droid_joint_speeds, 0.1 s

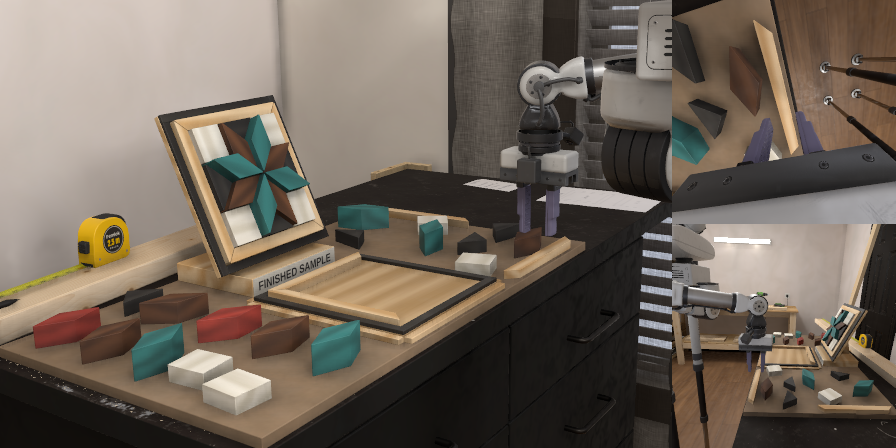R joints 110 105 -88 132 -77 82 -68, 499 -240 77, 0 0 -100, -100 1 0, 33. Torso joints 687. Base. Camera -95 1076 460, 58 -77 -25, -80 -59 -4

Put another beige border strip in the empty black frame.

[-0.02, -0.02, -0.04, -0.01, -0.04, -0.02, 0.01, 0.70, 0.000, 0.000, 0.000, 0.00]
